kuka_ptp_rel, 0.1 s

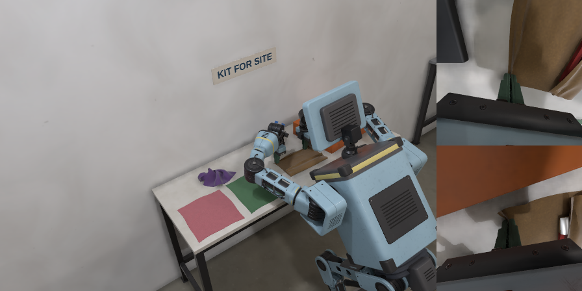R joints 143 24 -96 86 -76 91 -29, 577 -102 13, 0 1 -100, -100 -1 0, 2. L joints 137 24 -88 86 -83 97 -28, 578 103 13, 1 1 -100, -100 2 -1, 2. Torso joints 216. Base. Camera -668 1016 1213, 75 -34 -56, -49 -86 -13

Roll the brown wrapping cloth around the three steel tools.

R: PTP_REL {A1 0.07, A2 -0.07, A3 -0.06, A4 0.21, A5 -0.04, A6 0.11, A7 0.25}
R: GRIP(5.4)
L: PTP_REL {A1 -0.10, A2 0.10, A3 0.05, A4 0.15, A5 0.15, A6 0.02, A7 0.11}
L: GRIP(0.0)
